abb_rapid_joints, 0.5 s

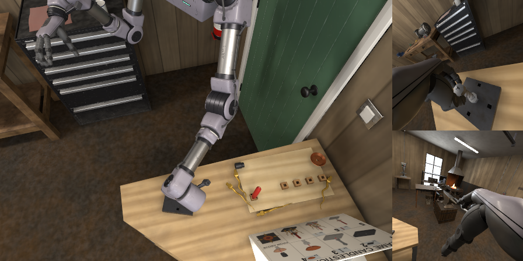R joints 16 5 135 38 -89 11, 503 -147 487, 22 52 -83, 88 26 40, 96, tips 15 -12 123, 26 105 124, 5 106 125, -16 106 122, -40 102 103. L joints 28 24 53 56 -93 -104, 476 394 125, -1 1 -100, -2 100 1, 28, tips 15 -26 124, 22 -69 126, 5 -68 125, -12 -43 56, -28 -40 51. Torso joints 710. Base. Camera 633 677 1100, -35 -38 -85, -72 70 -1
T_ROB_R: MoveAbsJ [16.2,4.8,134.7,38.1,-89.2,11.2], vmax, fine, tool0;
T_ROB_R: g_MoveTo 96.0;
T_ROB_R: Set_thumb [15.0,-12.1,123.1];
T_ROB_R: Set_index [25.9,105.4,124.4];
T_ROB_R: Set_middle [5.0,106.3,125.3];
T_ROB_R: Set_ring [-16.1,106.2,121.7];
T_ROB_R: Set_little [-39.7,102.0,103.2];
T_ROB_L: MoveAbsJ [28.3,23.9,52.6,56.4,-93.0,-104.2], vmax, fine, tool0;
T_ROB_L: g_MoveTo 27.8;
T_ROB_L: Set_thumb [15.0,-25.6,123.9];
T_ROB_L: Set_index [22.5,-69.2,125.6];
T_ROB_L: Set_middle [5.0,-67.7,125.2];
T_ROB_L: Set_ring [-11.8,-43.3,55.6];
T_ROB_L: Set_little [-27.7,-40.1,50.8];
Set_torso [709.5];
Set_base [0.0,0.0,0.0];

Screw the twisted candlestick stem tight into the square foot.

T_ROB_R: MoveAbsJ [16.2,4.8,134.7,38.0,-89.2,11.1], vmax, fine, tool0;
T_ROB_R: Set_thumb [15.0,-12.0,123.1];
T_ROB_L: MoveAbsJ [3.3,26.2,85.1,48.1,-58.5,-38.0], vmax, fine, tool0;
T_ROB_L: g_MoveTo 37.3;
T_ROB_L: Set_thumb [14.9,-20.1,124.1];
T_ROB_L: Set_index [22.6,-72.6,125.6];
T_ROB_L: Set_middle [5.0,-72.9,125.2];
T_ROB_L: Set_ring [-11.5,-40.5,65.9];
T_ROB_L: Set_little [-27.2,-38.0,59.4];
Set_base [-0.1,-0.1,0.0];
